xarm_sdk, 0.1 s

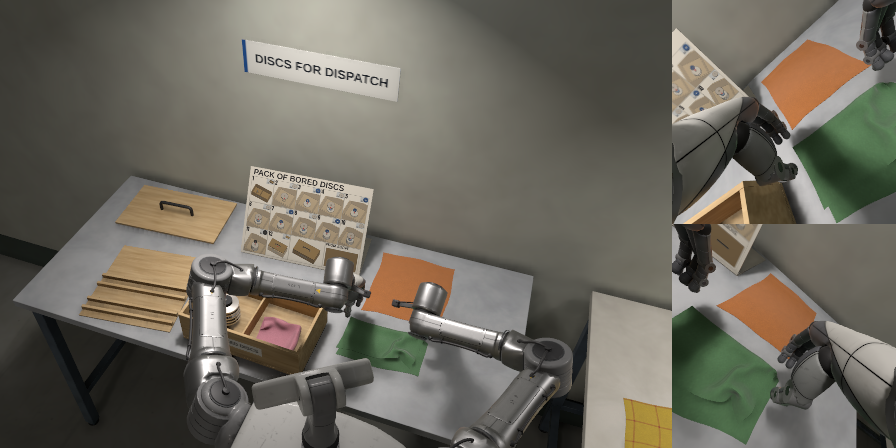R 684 -83 96, -15 -1 -99, 99 7 -15, 40, tips 14 22 134, 25 79 135, 6 79 135, -12 79 131. L 691 123 96, -15 1 -99, -98 9 15, 40, tips 14 -22 134, 25 -79 135, 6 -79 136, -11 -79 131. Base. Camera -464 -180 1539, 70 22 -68, 32 -95 2
right.set_servo_cartesian([684.1, -83.1, 95.9, -171.3, 0.0, 93.8])
right.set_gripper_position(332)
right.move_thumb(13.9, 22.3, 134.3)
right.move_index(24.6, 78.8, 135.2)
right.move_middle(6.3, 79.1, 135.3)
right.move_ring(-11.6, 79.4, 131.4)
left.set_servo_cartesian([690.7, 122.6, 95.9, 171.1, 0.0, -95.4])
left.set_gripper_position(330)
left.move_thumb(14.0, -22.3, 133.9)
left.move_index(24.5, -78.9, 135.3)
left.move_middle(6.4, -78.8, 135.6)
left.move_ring(-11.3, -79.5, 131.5)
base.move(0.0, 0.0, 0.0)

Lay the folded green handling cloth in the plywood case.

right.set_servo_cartesian([681.5, -82.8, 96.9, -171.6, 0.1, 96.1])
right.set_gripper_position(303)
right.move_thumb(13.9, 25.3, 133.8)
right.move_index(24.6, 77.8, 135.2)
right.move_middle(6.2, 78.1, 135.3)
right.move_ring(-11.6, 77.4, 131.4)
left.set_servo_cartesian([690.5, 121.3, 96.4, 171.1, -0.4, -97.7])
left.set_gripper_position(308)
left.move_thumb(13.9, -24.3, 133.8)
left.move_index(24.6, -78.4, 135.3)
left.move_middle(6.4, -76.8, 135.6)
left.move_ring(-11.3, -77.5, 131.5)
base.move(0.1, -0.2, 0.0)
